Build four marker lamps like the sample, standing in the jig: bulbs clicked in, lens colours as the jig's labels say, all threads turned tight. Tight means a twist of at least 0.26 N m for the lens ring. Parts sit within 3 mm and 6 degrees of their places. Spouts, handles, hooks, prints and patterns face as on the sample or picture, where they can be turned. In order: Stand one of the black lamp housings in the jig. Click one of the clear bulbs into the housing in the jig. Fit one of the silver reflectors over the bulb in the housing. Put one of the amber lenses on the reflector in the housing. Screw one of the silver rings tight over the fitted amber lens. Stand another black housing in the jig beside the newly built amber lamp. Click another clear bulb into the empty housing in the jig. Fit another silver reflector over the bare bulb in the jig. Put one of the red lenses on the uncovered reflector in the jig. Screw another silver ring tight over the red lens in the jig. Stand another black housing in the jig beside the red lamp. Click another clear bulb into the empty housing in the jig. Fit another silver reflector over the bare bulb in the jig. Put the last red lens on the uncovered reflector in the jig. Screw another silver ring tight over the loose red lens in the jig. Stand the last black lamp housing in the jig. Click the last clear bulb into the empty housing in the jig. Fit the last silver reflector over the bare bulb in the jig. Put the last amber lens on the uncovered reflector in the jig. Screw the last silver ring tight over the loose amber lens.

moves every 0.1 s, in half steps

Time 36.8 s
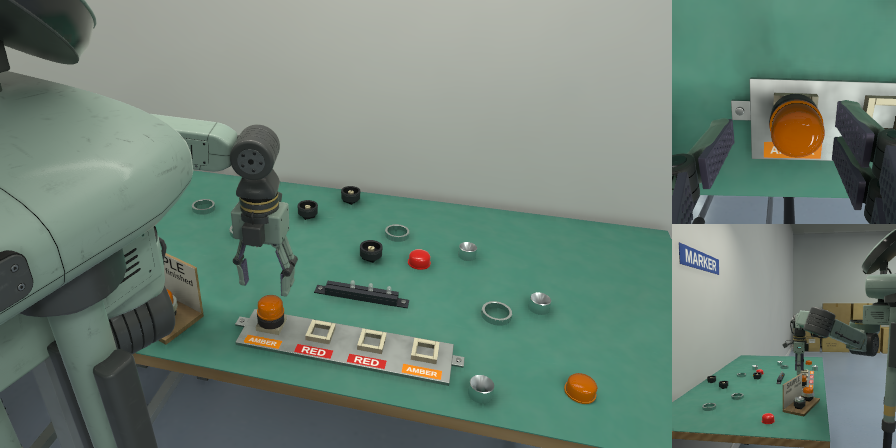C532 R469655455501600500598499478069e378589451

R450500603499480502500
R449506606499480502500
R449508606502480501500
R449508606502480501500
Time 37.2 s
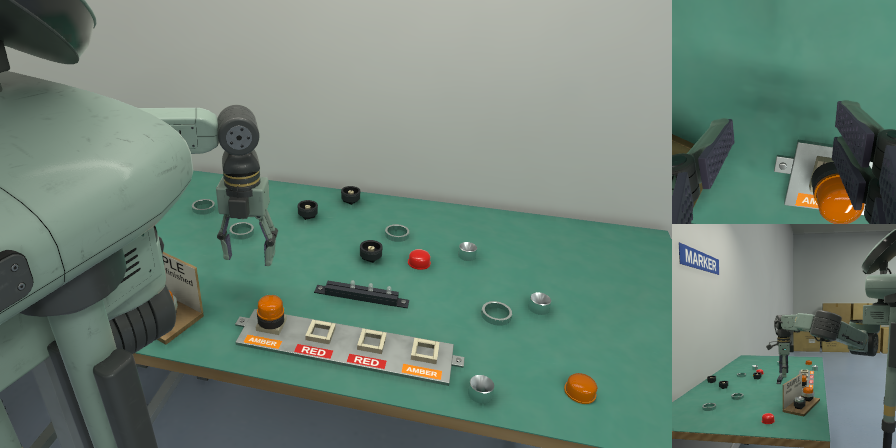C532 R459655476500600499600500492068e373591448

R449508606502480501500e493522501
R451508607502480501500e500520506
R450510609502480501500
R450508609502480501500
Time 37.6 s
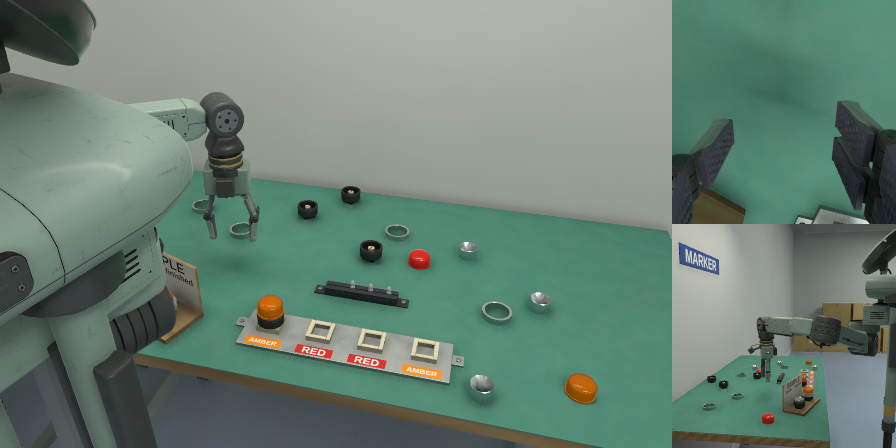C532 R448657498500600499600500506068e372595449

R451508607502482501500
R451508607502482501500
R451508605502480501500
R451508607502480501500
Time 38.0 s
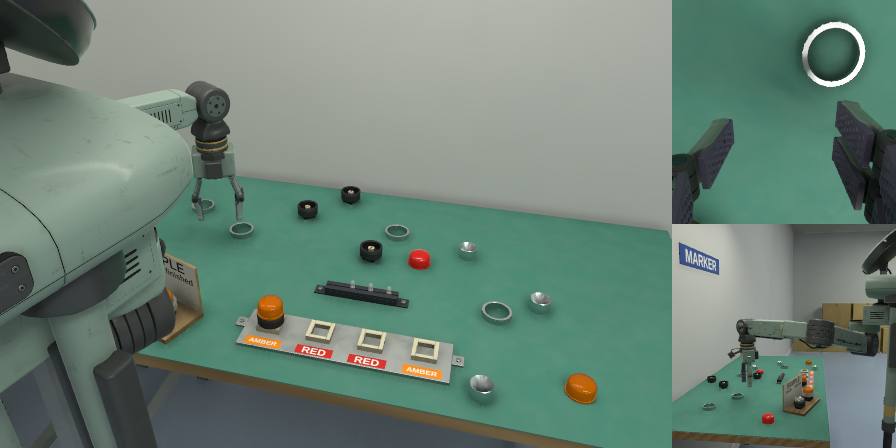C532 R438658519500600499598500520068e376598453

R451508607502480501500
R451508607502480501500
R453508606504482502500
R454516604504482502500
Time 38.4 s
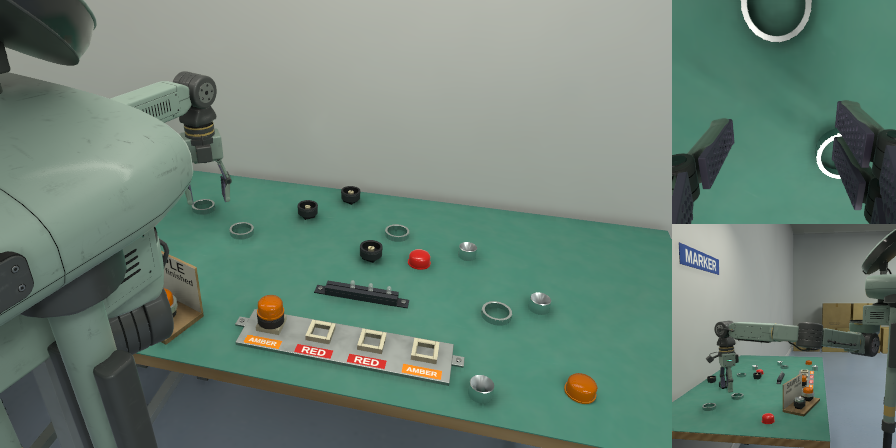C532 R427660541501600499594500533068e386601461

R456524599504482502500
R468536571502486501500
R483540541
R494528519503496503500
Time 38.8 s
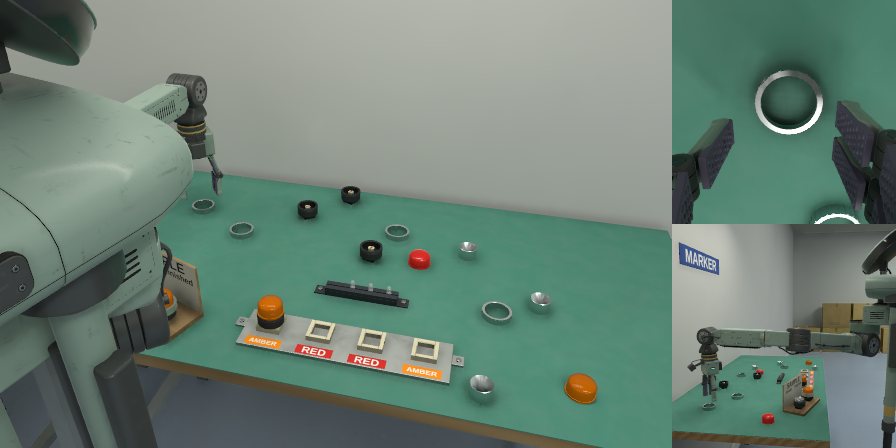C532 R420666556501600499591500542069e399607468

hold
R502500501502500501500
hold
hold
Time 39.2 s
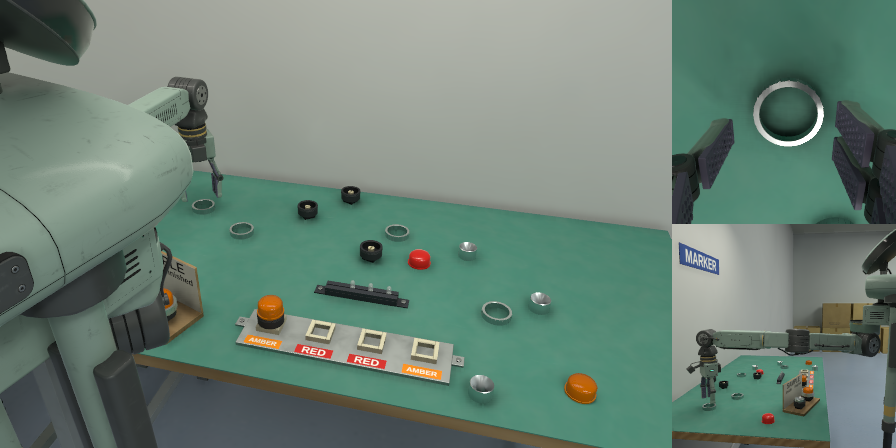C532 R420667556500600500591500542069e399608468

R502516505
R503532508
R504538506
R504530502
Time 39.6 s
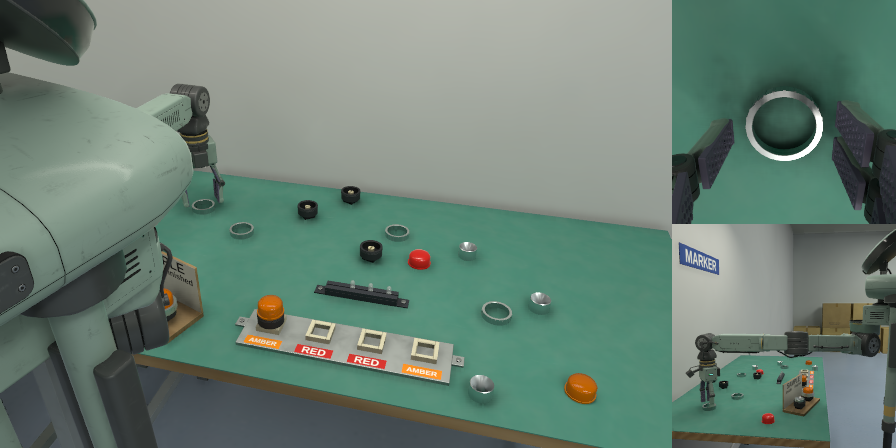C532 R421672557500600500591500542069e401610469

R500516500
hold
hold
R500500500
R500500500500500500477
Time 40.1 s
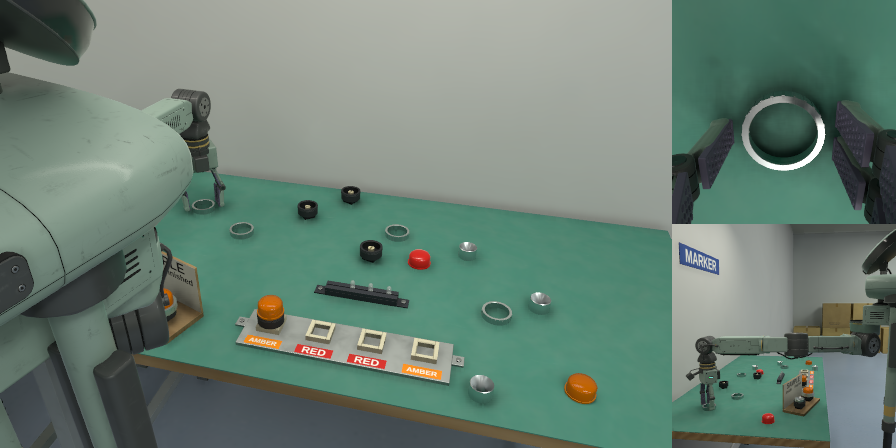C532 R421674557500600500591500542069e401611469

hold
hold
hold
hold
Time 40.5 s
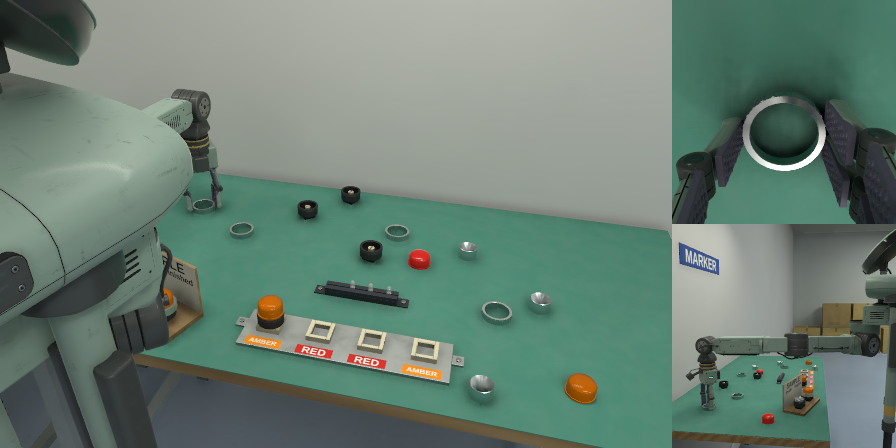C532 R421674557500600500591500542054e401611469

hold
hold
hold
R500496500
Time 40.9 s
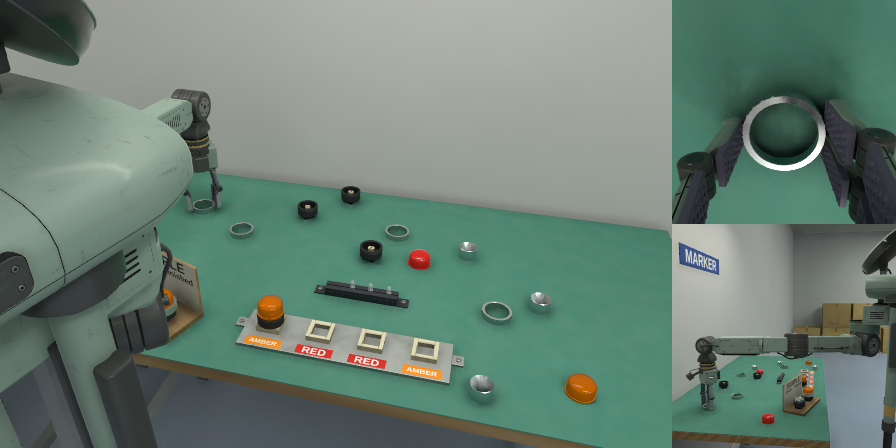C532 R421674557500600500591500542054e401611469

R500478500
R502458496
R508440482500494500500
R519436460500488500500
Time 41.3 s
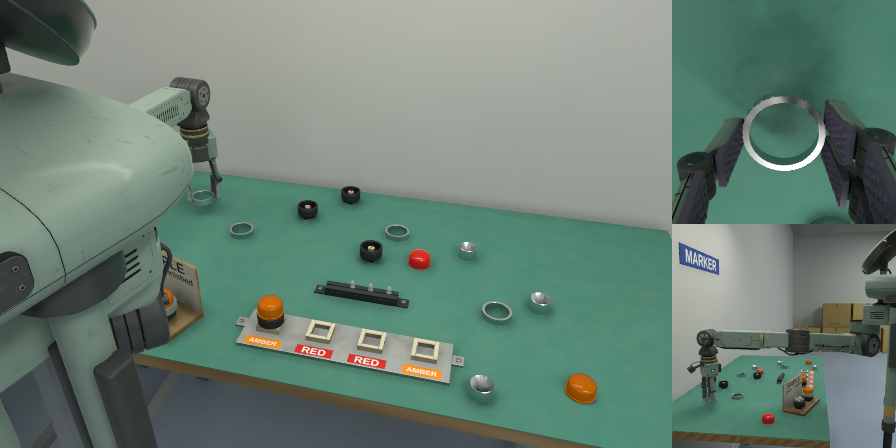C532 R422665555500600500589500545053e399608468

R532448435500482500500
R541468413498482499500
R545484402498482499500
R546492400498482499500
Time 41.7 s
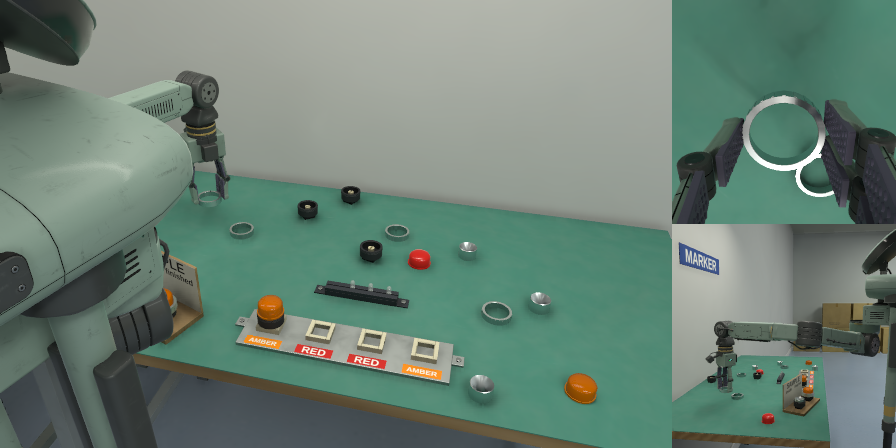C532 R430659538499600501583500556053e386600460

R546494400496480498500
R546494400496482498500
R548494401498482499500e467486471
R549494399498482499500
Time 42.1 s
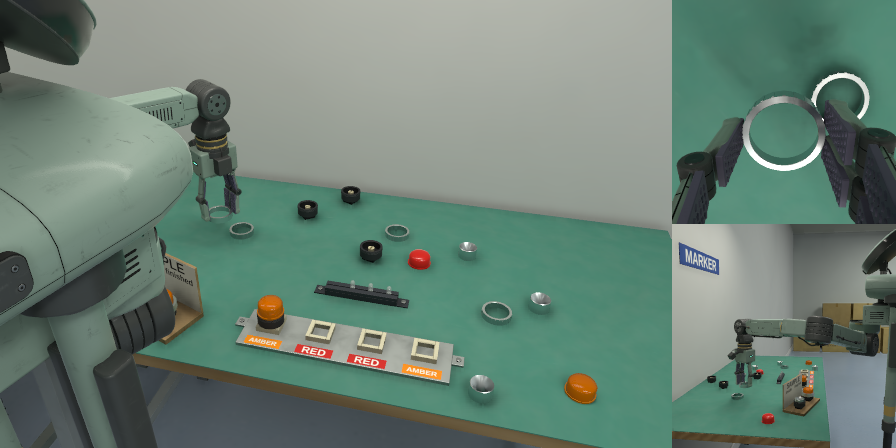C532 R439658517499600501575500566053e377595453

R550494397498480499500
R546494400496480498500
R549494399499480497500
R548494401499482497500
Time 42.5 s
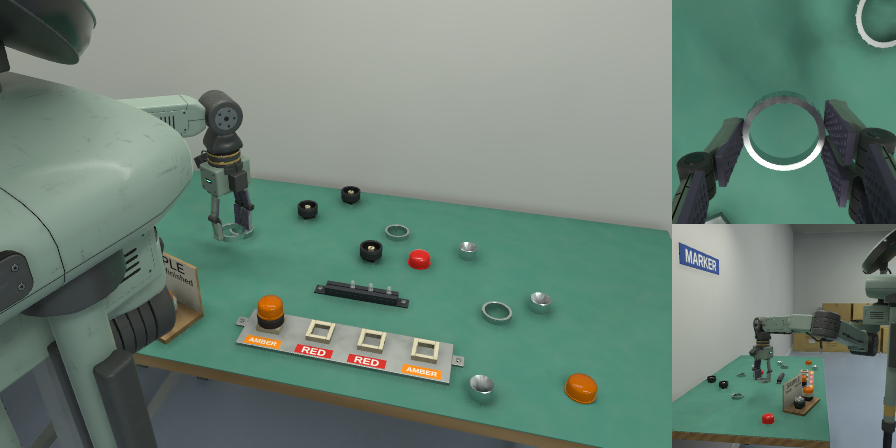C532 R449657497500600501566499576053e373591448

R546494400498482499500
R546492400498482499500e503480493
R548494401498482499500e501512507
R551494400498482499500e507514514
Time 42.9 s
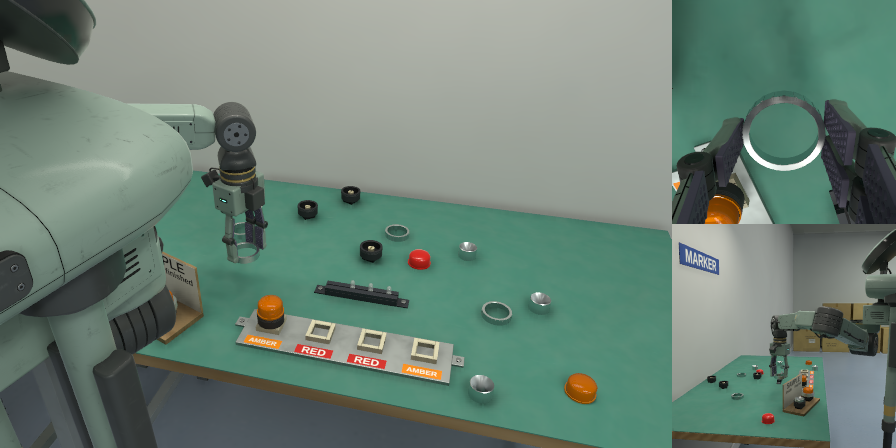C532 R458655476500600501555499583053e373588447

R547494403498482499500
R547492403498482499500
R547496403498482499500
R545502408498482499500
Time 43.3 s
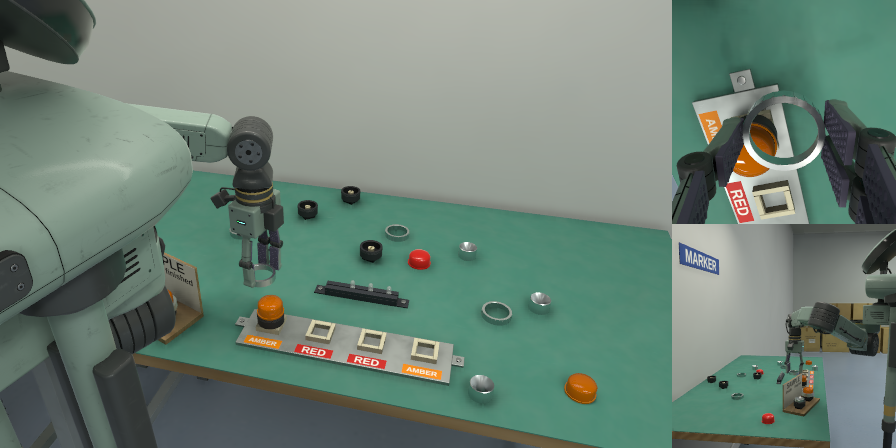C532 R468654457499600501544499590053e378584449

R534514430498488499500
R522520453498494499500
R512516477
R505506493498498499500
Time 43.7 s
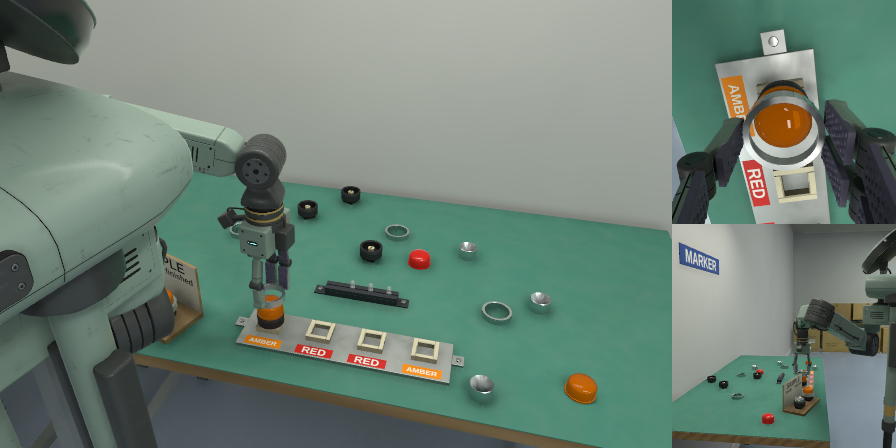C532 R472657448499600500540500591053e383581452

hold
hold
R500508500
R498518499
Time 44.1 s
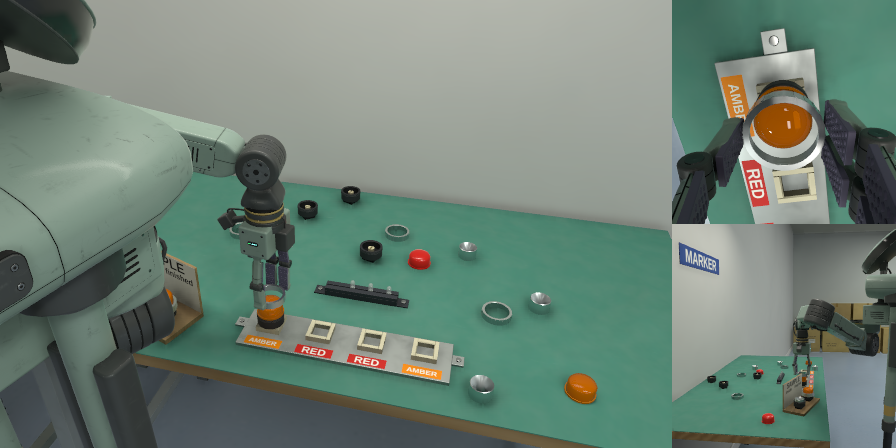C532 R472658448500600500540500592053e383581452

R498530499e499516508
R500534500e500520511
R500530500
R500524500500508500500
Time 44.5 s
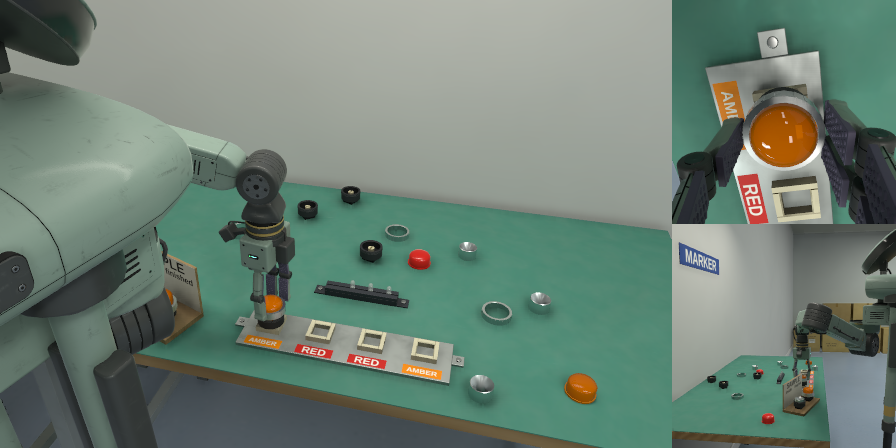C532 R471664448500600500540501592053e383585454

R500514500500546500500
R500504500501588498500
R500500500501614498500
R500500500500620500500
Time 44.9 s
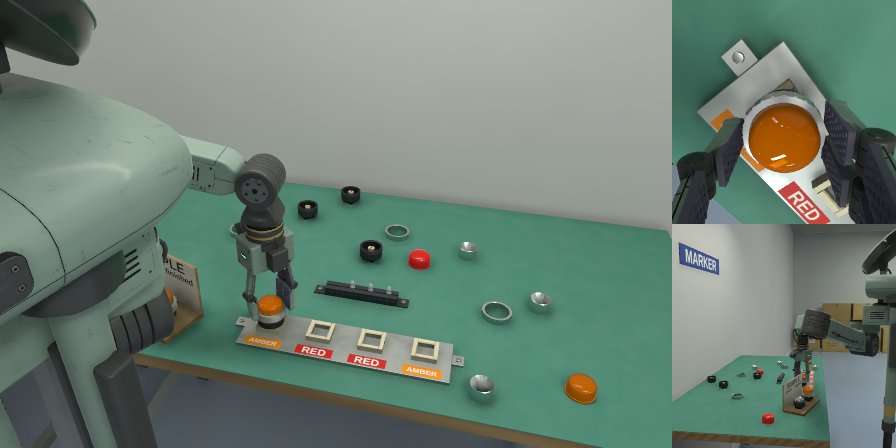C532 R472666448500600500586500551053e382590455

R500500500500618500500
R500500500500616500500e495540511
R498500499500618500500
R498502499500620500500
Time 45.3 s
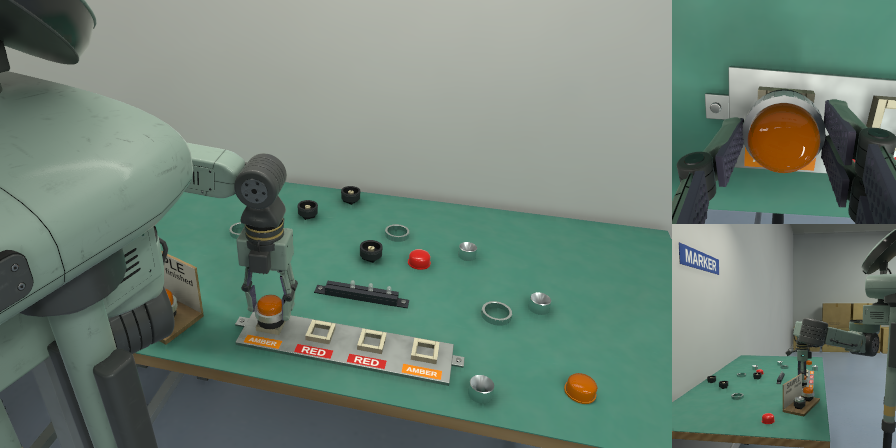C532 R472666448500600500596500471053e382597457

R498502499499618502500
R500500500499616502500
R499500502500616500500
R497500501500618500500e498536506
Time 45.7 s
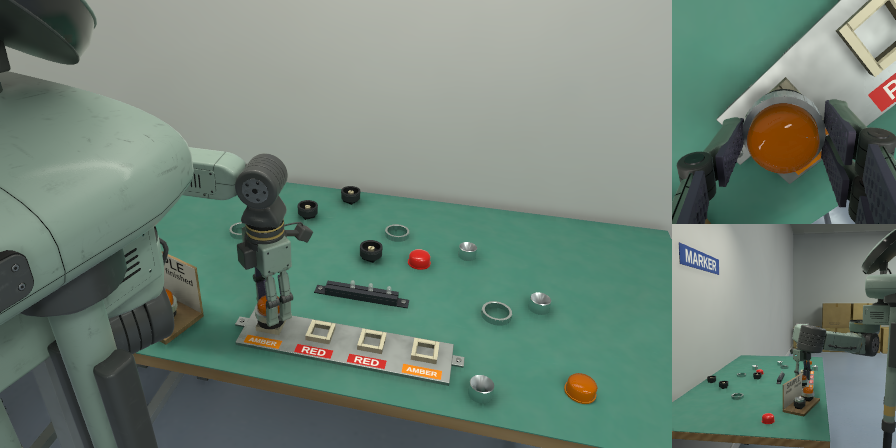C532 R472666448500600499544499410053e382603459

R497500501500618500500
R500502500502620501500
R500502500500620500500
R500502500500620500500
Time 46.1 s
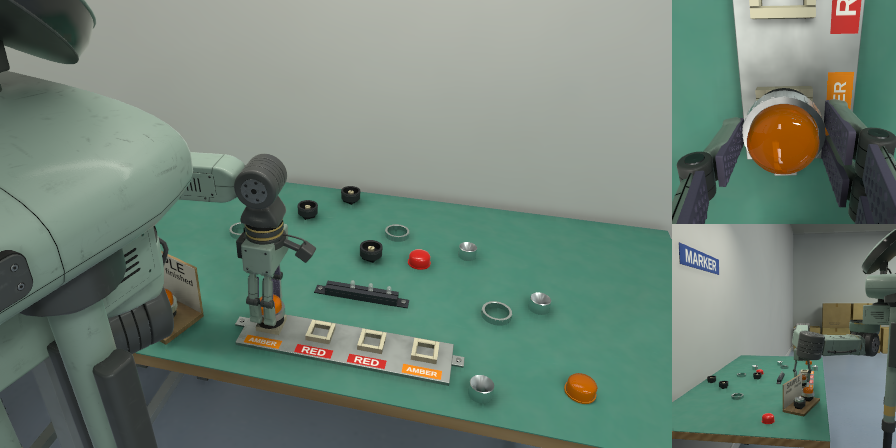C532 R472666448500600500462500407053e382609460

R500502500500618500500
R500502500500618500500
R500502500500618500500e503526503
R500502500499618502500
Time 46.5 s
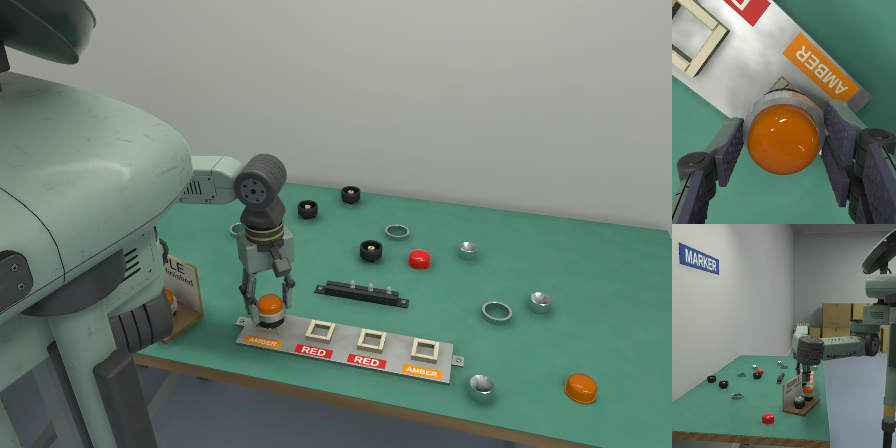C532 R472666448501600500406500465053e382614460

R500502500499618502500
R500502500500620500500e500502500
R497502501500616500500e497484497
R497502501500616500500
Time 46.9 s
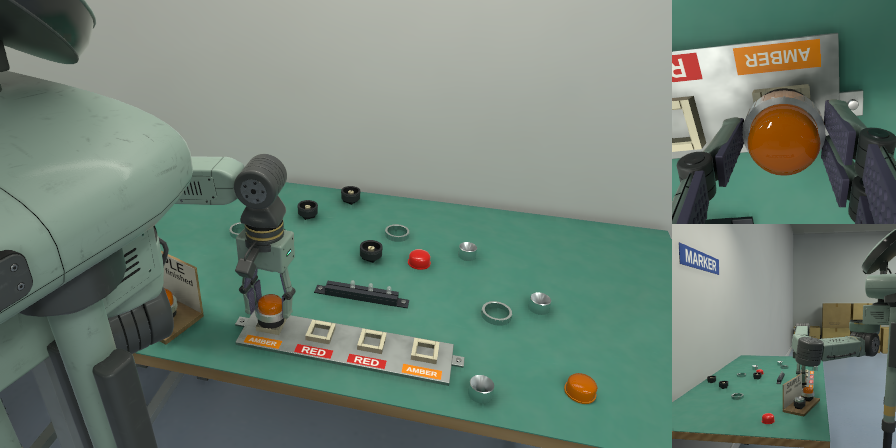C532 R472666448501600500411501546053e382615460

R498502499499618502500
R499502502502618501500
R499500502502618501500
R499500502500612500500
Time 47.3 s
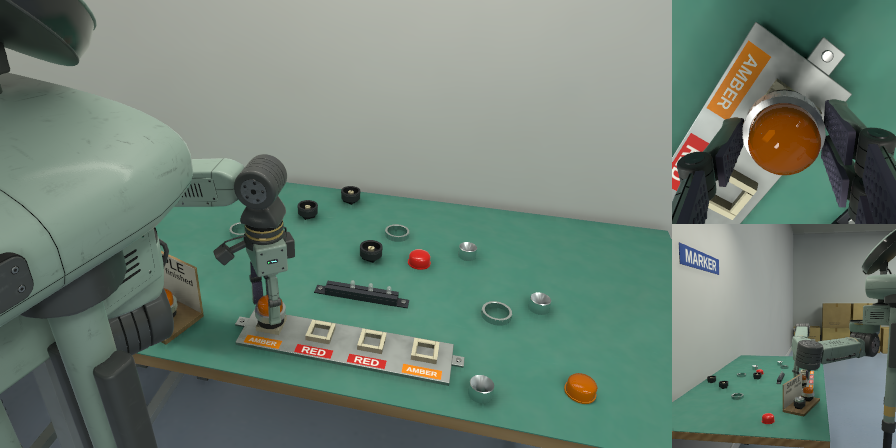C532 R471666448500600500474500597053e383618461

R500500500500570500500
R500500500502530501500
hold
R499500502500500500500
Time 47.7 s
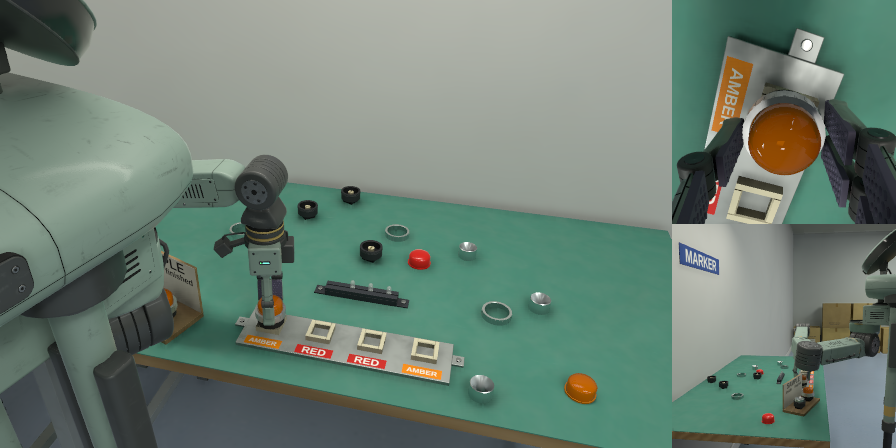C532 R471666448500600500496500600053e383619461

hold
hold
hold
R500500500502500501510
